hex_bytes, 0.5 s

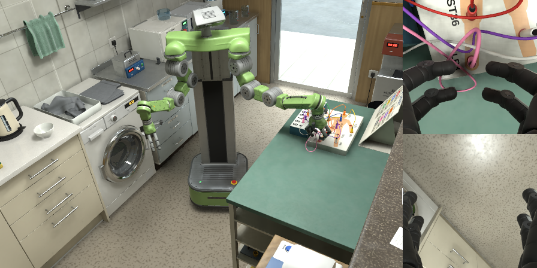R -418 1293 1785, 3 100 2, 39 0 -92, 126, tips 18 -74 147, 18 74 147, -18 74 147, -18 -74 147. L 546 1230 1644, 15 98 14, 69 0 -72, 32, tips 18 25 131, 18 -23 131, -18 -23 131, -18 23 131. Base. Camera 2111, -5 57 82, 100 9 0

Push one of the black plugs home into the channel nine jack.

8008008008008008000008008008008008008008008008008008008008188017738008008007E48008978C08007848C08007858C680087C8C6800800800
